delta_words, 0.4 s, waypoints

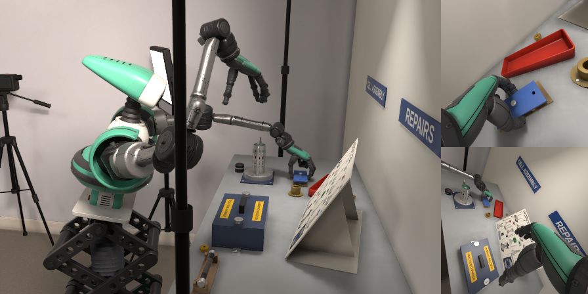R 68 206 1222, 0 100 -1, 86 0 51, 96, tips 15 -12 123, 21 106 124, 4 106 125, -13 107 122, -28 104 102. L 349 608 1685, 4 100 0, -99 4 17, 53, tips 15 -11 124, 24 -80 125, 7 -80 125, -10 -40 64, -21 -39 58. Base. Camera 629, 0 28 96, 100 -1 0

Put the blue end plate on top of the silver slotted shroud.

R right 0 cw 1 L left 19 up 55 away 3 tipaway 0 close 14t500494499i499504500m500504500r500500495l500500497 B500500501
